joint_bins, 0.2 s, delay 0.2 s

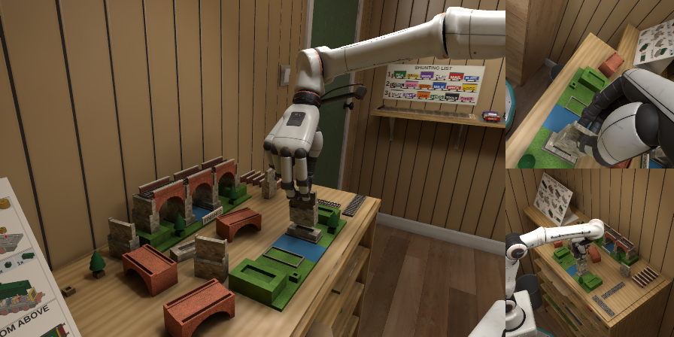R joints -7 16 87 -5 106 -139, 533 148 137, -1 -14 -99, -33 93 -12, 5, tips 21 53 176, 34 80 178, 9 80 178, -15 61 79, -31 60 72. Torso joints 423. Base. Camera 72 667 417, 74 -59 -32, -62 -79 2

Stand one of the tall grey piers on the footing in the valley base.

128 128 128 128 128 128 0 128 128 128 128 128 128 128 128 128 128 128 128 128 128 128 128 128 128 128
